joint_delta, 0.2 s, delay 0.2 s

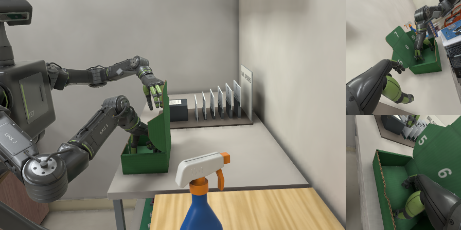R joints 57 33 -59 112 54 -76 23, 463 -43 839, -1 -1 -100, 72 70 -1, 73, tips 15 3 124, 24 90 126, 6 91 125, -10 40 66, -22 39 59. L joints 60 65 -50 107 107 -54 -30, 481 198 945, 16 -29 -94, -46 83 -33, 72, tips 15 -3 125, 24 -91 125, 6 -90 125, -10 -41 66, -21 -40 59. Torso joints 330. Base. Camera 606 -1010 1272, -4 96 -29, 100 3 -7

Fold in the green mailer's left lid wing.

R499503501501502501498501t500500500i500500500m500500500r500499500l500500500 L497504501507500503503501t500500500i500500500m500500500r500500500l500500499 B500500500
